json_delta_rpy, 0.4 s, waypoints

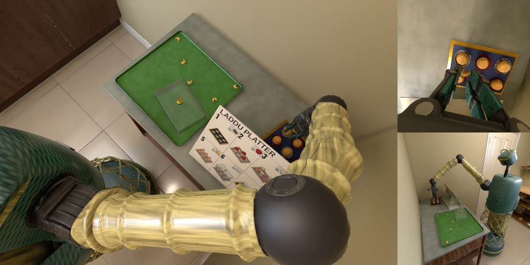R 627 -714 111, 1 1 -100, -54 -84 -1, 21. Base. Camera 225 -447 930, 27 8 -96, 42 -91 4

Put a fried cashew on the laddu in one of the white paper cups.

{"arm": {"position": {"x": -28.1, "y": -77.2, "z": -9.1}, "rotation": {"roll": -0.4, "pitch": 0.2, "yaw": -15.3}, "grip": 0.14}}
